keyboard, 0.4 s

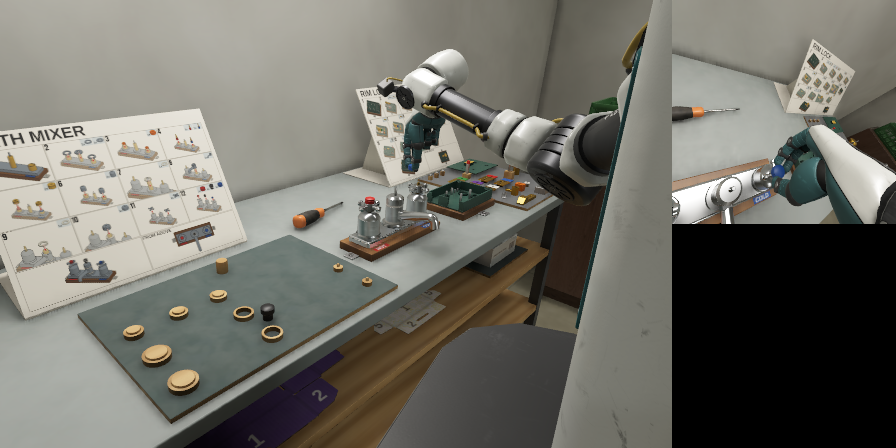R 176 272 980, 0 100 0, -5 0 100, 12, tips 15 32 125, 24 60 125, 6 58 126, -10 43 56, -22 42 51. Base. Camera 434, 1 39 92, 100 -2 0

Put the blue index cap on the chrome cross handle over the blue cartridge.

> d17 f14 w16 e1 x12
